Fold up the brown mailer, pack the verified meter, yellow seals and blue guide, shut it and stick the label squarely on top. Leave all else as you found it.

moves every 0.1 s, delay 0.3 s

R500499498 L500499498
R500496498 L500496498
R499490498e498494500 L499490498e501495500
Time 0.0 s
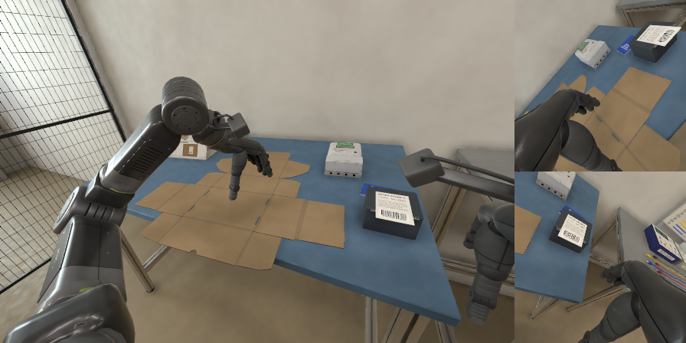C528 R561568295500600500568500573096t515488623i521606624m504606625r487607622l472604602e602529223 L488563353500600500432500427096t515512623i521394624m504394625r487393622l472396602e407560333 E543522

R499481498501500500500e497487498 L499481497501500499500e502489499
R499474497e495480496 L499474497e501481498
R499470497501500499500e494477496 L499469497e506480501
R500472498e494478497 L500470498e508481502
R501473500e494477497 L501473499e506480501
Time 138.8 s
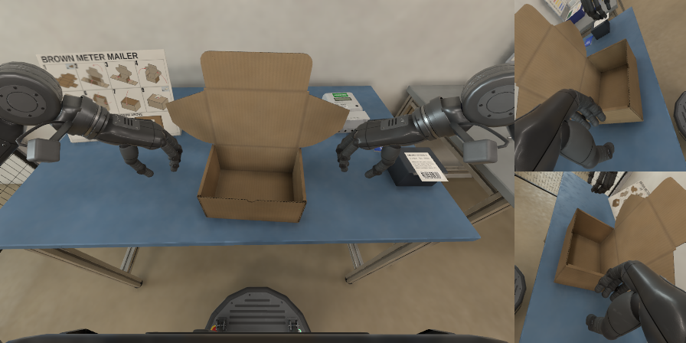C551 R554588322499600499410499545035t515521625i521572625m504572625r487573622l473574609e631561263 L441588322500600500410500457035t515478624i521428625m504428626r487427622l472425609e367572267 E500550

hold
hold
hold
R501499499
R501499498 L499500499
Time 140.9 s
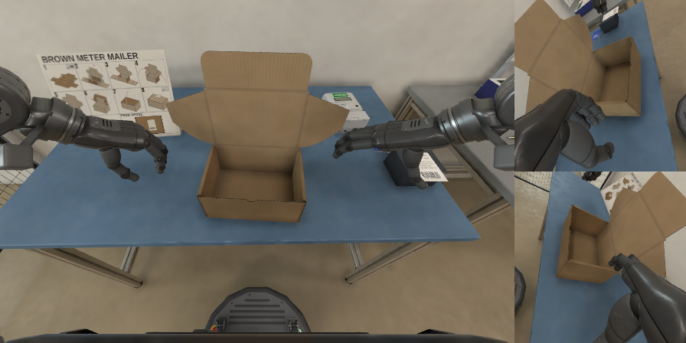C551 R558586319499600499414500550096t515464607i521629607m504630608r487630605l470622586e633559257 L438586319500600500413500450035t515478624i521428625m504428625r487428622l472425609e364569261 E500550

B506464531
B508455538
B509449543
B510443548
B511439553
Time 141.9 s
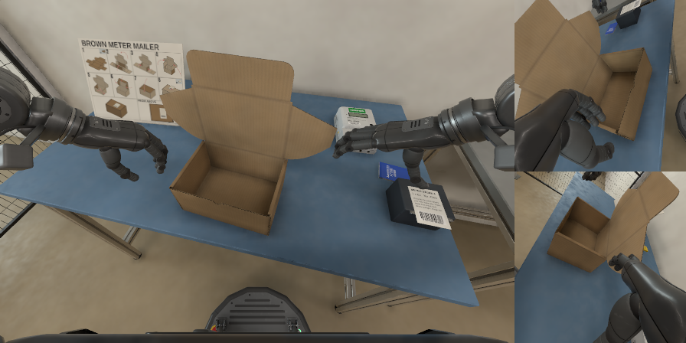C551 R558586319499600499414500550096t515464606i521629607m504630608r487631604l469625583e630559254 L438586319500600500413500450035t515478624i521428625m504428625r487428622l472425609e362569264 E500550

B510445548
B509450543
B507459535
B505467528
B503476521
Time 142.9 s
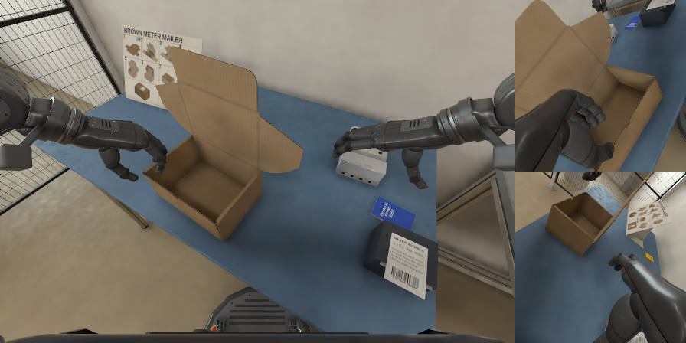C551 R557586319499600499414500550096t515464606i521629607m504630608r487631604l469625583e631559257 L437586319499600500413500450035t515478624i521428625m504428625r487428622l472425609e362569261 E500550

hold
L502499500
hold
hold
hold
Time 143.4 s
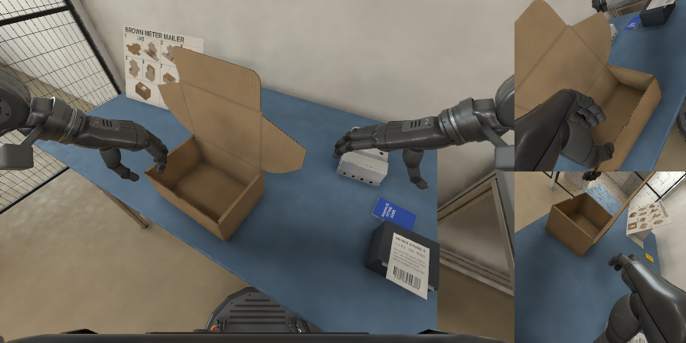C551 R558586319499600499414500550096t515464606i521629607m504630608r487631604l469625583e633559257 L438586319500600500413500450035t515478624i521428625m504428625r487428622l472425609e364569261 E500550

R510506518500499500500
R522512537
R529517550500498500500
R529517551501498500500
R528516550501498500500
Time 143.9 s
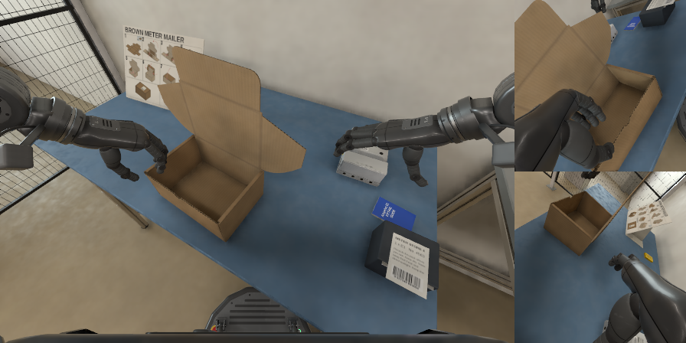C551 R561587323499600499413500550096t515464606i521629607m504630608r487631604l469625583e633559258 L438586319500600500413500450035t515478624i521428625m504428625r487428622l472425609e364569262 E500550

R528516548501499500500
R528516548501499500500
R529516549501498500500
R528516549501498500500e481506534
R528516549502498500500
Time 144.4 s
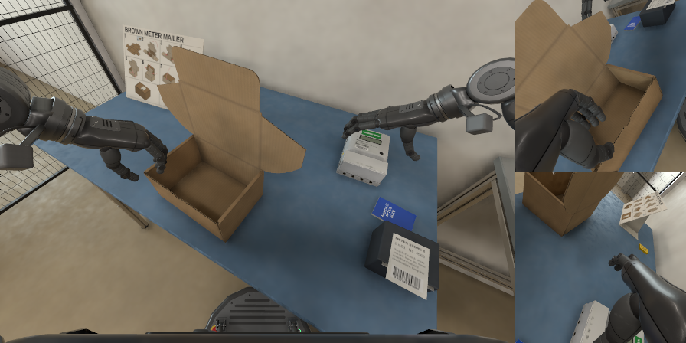C551 R574595347498600499412499547096t515464606i521629607m504630608r487631604l469625583e628566269 L438586319500600500413500450035t515478624i521428625m504428625r487428622l472425609e364569261 E500550

R528515549
R527514545501499499500
R517508530501499499500
R507502513
hold
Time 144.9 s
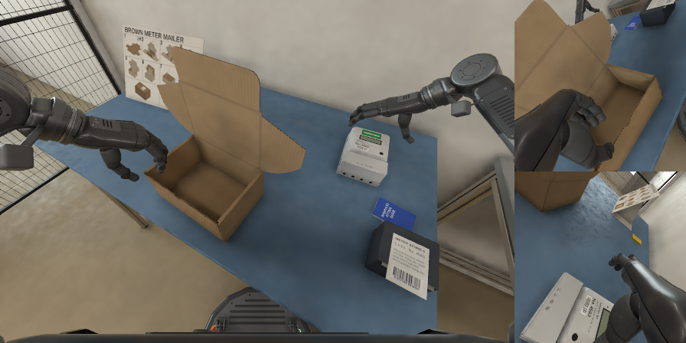C551 R588604371497600500411497545096t515464606i521629607m504630608r487631604l469625583e618569285 L438586319500600500413500450035t515478624i521428625m504428625r487428622l472425609e364569261 E500550

hold
hold
hold
R499517501
R498534501500501500500
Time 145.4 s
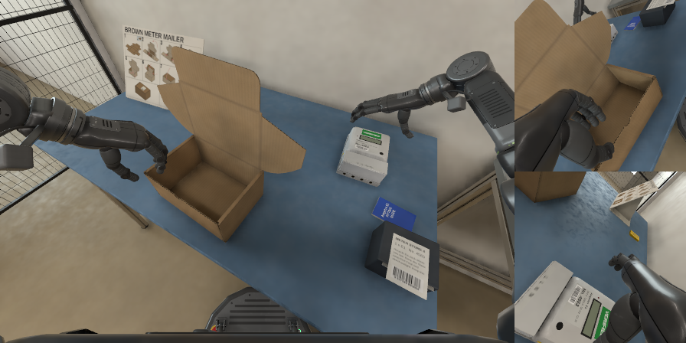C551 R591605376498600501410497544096t515464606i521629607m504630608r487631604l469625583e612569293 L438586319500600500413500450035t515478624i521428625m504428625r487428622l472425609e364569261 E500550

R498542500
R499535500
R500529500
R500523499
R500513499
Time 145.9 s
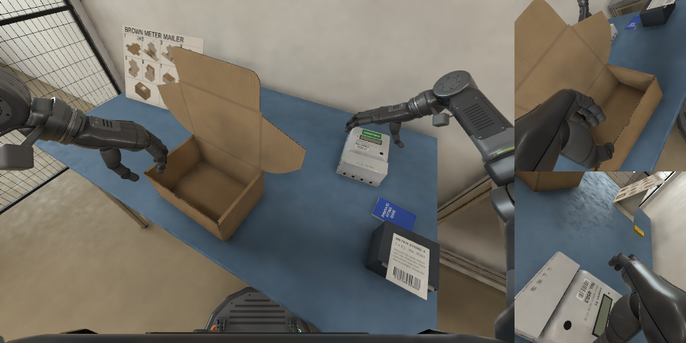C551 R591617377498600501411498545096t515464606i521629607m504630608r487631604l469625583e611573292 L438586319500600500413500450035t515478624i521428625m504428625r487428622l472425609e364569261 E500550

hold
hold
Ri500498503m500497503r500497503l501498502
Ri500495505m500495505r500495505l501496504
Rl501497504
Ri500494504m500495504r500495504
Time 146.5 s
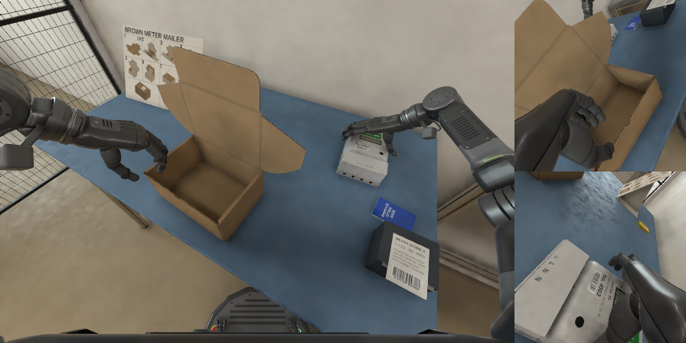C551 R591625377498600501411498545096t515463606i521629607m504630608r487631604l469625583e610578292 L438586319500600500413500450035t515478624i521428625m504428625r487428622l472425609e364569261 E500550

Ri500495504m500495504r500495504l500499502
Ri500495504m500495504r500495504l501496504
Rm500495504r500495504l501495505
Ri500495504m500495504r500495504
Ri500495504m500495504r500495504l501497503
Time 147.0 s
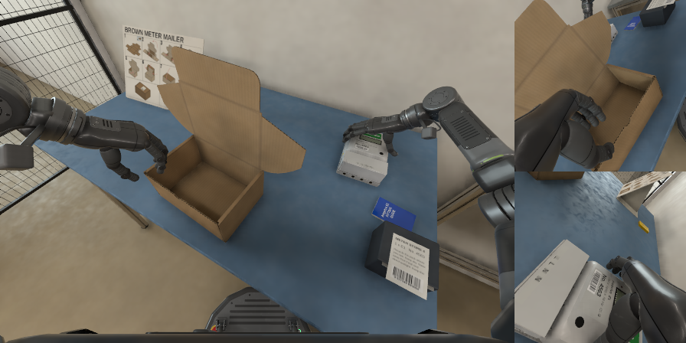C551 R591625377498600501411498545096t515463605i521622613m504623614r487624610l470621588e610578292 L438586319500600500413500450035t515478624i521428625m504428625r487428622l472425609e364569261 E500550

Ri500495504m500494504r500494504l500496503
Ri500493504m500494504r500494504l500496504
Rt500501501i500497501m500498500r500493504l500495504
Rt500510508i500491503m500496500r500497501l500493506
Rt500522514i500484505m500492501r500494502
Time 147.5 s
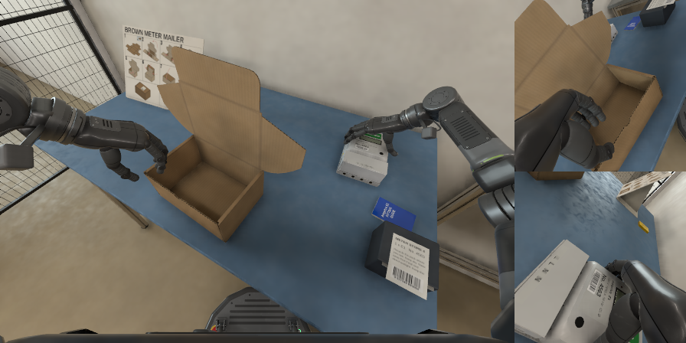C551 R591625377498600501411498545096t515463605i521617618m504616620r487616617l472615594e610578292 L438586319500600500413500450035t515478624i521428625m504428625r487428622l472425609e364569261 E500550

Rt501531516i499478506m500488502r500493502
Rm500488502
Rt500528510i499474507m500483504r501492502l500496502
Rt499527509i500471508m500481504r501490503
Rt498526508i500470508m500480504l500498501
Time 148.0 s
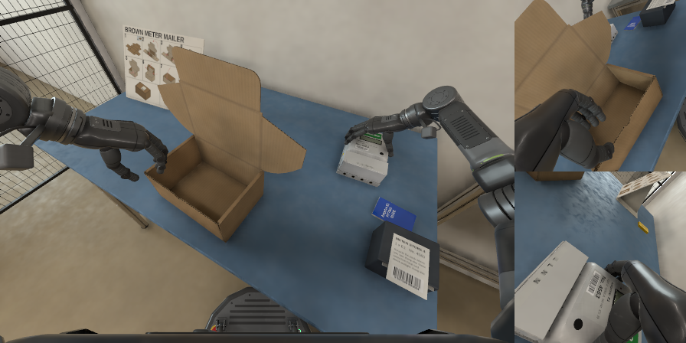C551 R590625377498600501410498545096t516473615i521613620m504613621r487613619l472607601e610577292 L438586319500600500413500450035t515478624i521428625m504428625r487428622l472425609e364569261 E500550

Rl500501500
Rt497526508
hold
Rt496524508l500498501
hold
R501498498t496523507r501491503
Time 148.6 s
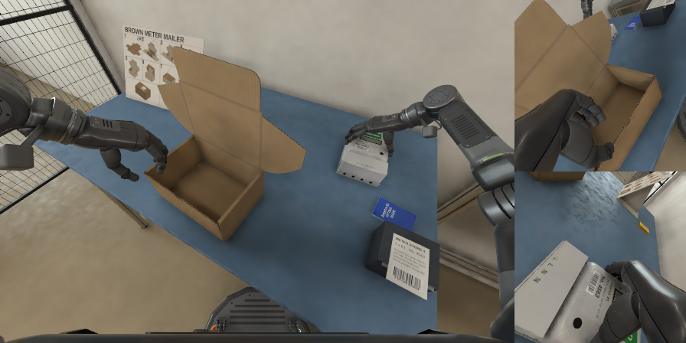C551 R591625377498600501410498544096t516474616i521613620m504613622r488613619l472606601e610577293 L438586319500600500413500450035t515478624i521428625m504428625r487428622l472425609e364569261 E500550

R501490498t496522508i499471507r501491503
R501478498e506489498
R501465499t495522507m501483503r501491503l500501499
R500456499i500473505m501482502r500492502
R501453498t503539506i500475501m500485500r499494501
R500449499t504536501i500483498m500489499
R500449500t504532500i500488498m500491499r500496501
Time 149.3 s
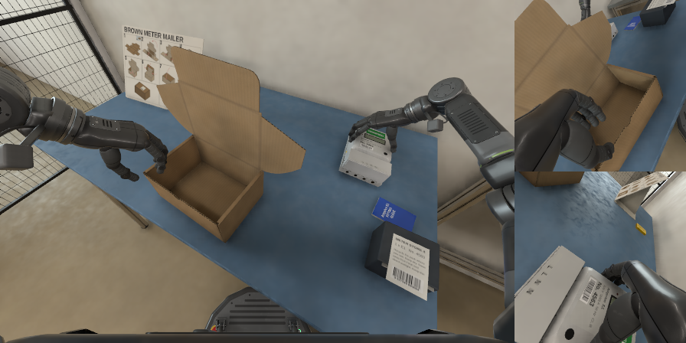C551 R590618377498600501410498545096t512481620i521598626m504600625r488604622l472604602e611574292 L438586319500600500413500450035t515478624i521428625m504428625r487428622l472425609e364569261 E500550

R500465500t501474497i500490499m500499500r500500499l500499501
Rt500469500m500495501r500498499l500498502
Rt500476499i500494500
Rt500500499i500493500r500496500
R500499499t500503500i500493500m500495500r500496500l500498501
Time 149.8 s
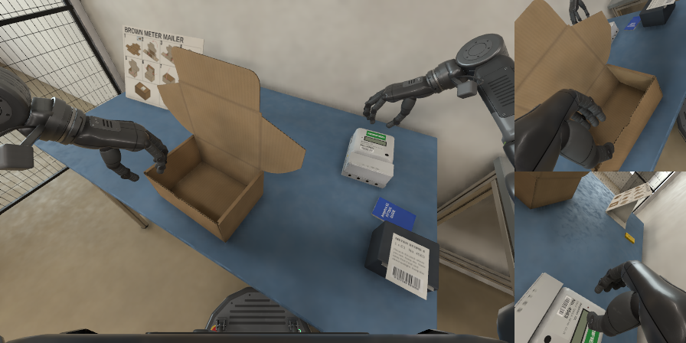C551 R591596377498600502411497545041t515521625i521570626m504584625r488598623l472605601e612565294 L438586319500600500413500450035t515478624i521428625m504428625r487428622l472425609e364569261 E500550

Rt500503500i500493500m500494500r500495500l500497502
Rt500503500i500493500r500496500
Ri500493500m500494500r500496500l501500500
Rt500503500i500493500m500494500r500495500l500499500
Rt500503499m500494499l500497501
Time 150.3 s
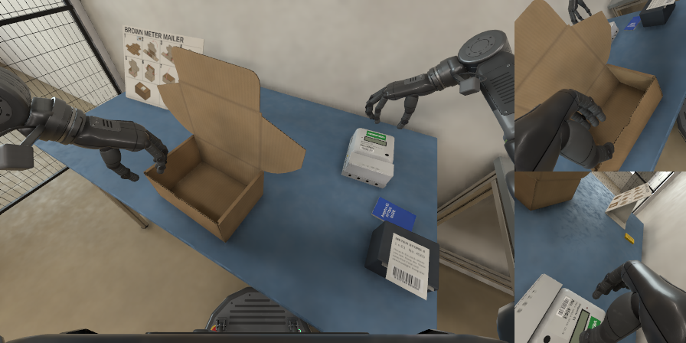C551 R591596377498600501411498545055t515498625i521559626m504577626r488593622l472602604e612565294 L438586319500600500413500450035t515478624i521428625m504428625r487428622l472425609e364569261 E500550

Rt500503500m500494500r500495500l500498501
Rt500504500m500495500r500495500l500503499
Rt500506500m500495500r500495500l500504498
Rm500495500r500495500l500502499
Rt500505500m499495500r500495500
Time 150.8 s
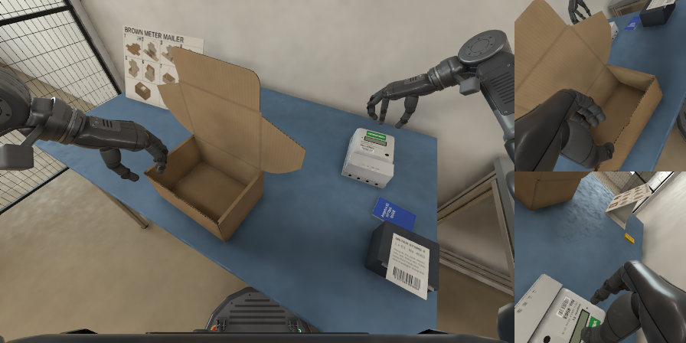C551 R591596377498600501411497545040t515504624i521549625m504568625r488587622l472599605e612565294 L438586319500600500413500450035t515478624i521428625m504428625r487428622l472425609e364569261 E500550

Rt500507500m499495500r500495500
Rt500507500m500495500r500495500
Rt500506500m500494500r500495500l500498501
Rt500506500m500495500r500495500
Rt499506500m500494500r500495500l500498501
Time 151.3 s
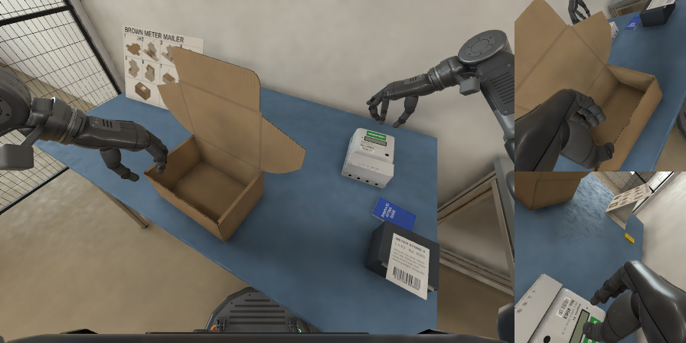C551 R591596377498600501411498545028t515511624i520549625m504560626r488579622l472602604e612565294 L438586319500600500413500450035t515478624i521428625m504428625r487428622l472425609e364569261 E500550

Rt499506500m500495500r500495500l500501499
Rt500506500r500495500
Rt500506500r500495500l500502499
Rt500506500r500495500l500506497
Rt500505500r500495500
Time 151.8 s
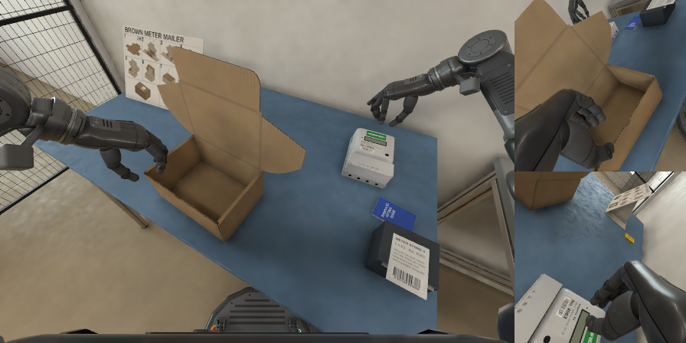C551 R591596377498600501411498545015t515521624i520549625m504552626r488571622l472600605e612565294 L438586319500600500413500450035t515478624i521428625m504428625r487428622l472425609e364569261 E500550

Rt500505500r500495500
Rt500505500r500495500
R501500499t500503500i501513501m500512500r500499500l500463509
R502504498t500496500i500517501m500517500r500506500l500468508
R504508497t500489500i500520500m500522501r500512500l500479505
